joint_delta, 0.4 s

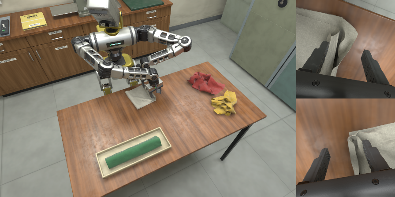R joints 88 -19 -107 66 -82 66 72, 367 196 848, -3 14 -99, 19 -97 -14, 60. L joints 93 47 -118 141 -108 78 -73, 249 176 849, -2 10 -99, -19 98 10, 60. Torso joints 394. Base. Camera 1185 -157 1845, -61 22 -76, 33 94 1

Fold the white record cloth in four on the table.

R559547541533534560451510 L571557554525605533472510 B500500500
